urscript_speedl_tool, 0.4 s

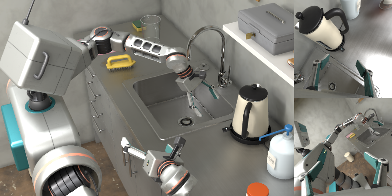R -52 971 1119, -35 24 91, 87 43 23, 144. L 200 1194 1619, 49 87 -7, -70 35 -62, 99. Camera 1354, -3 58 82, 100 5 0

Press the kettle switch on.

halt
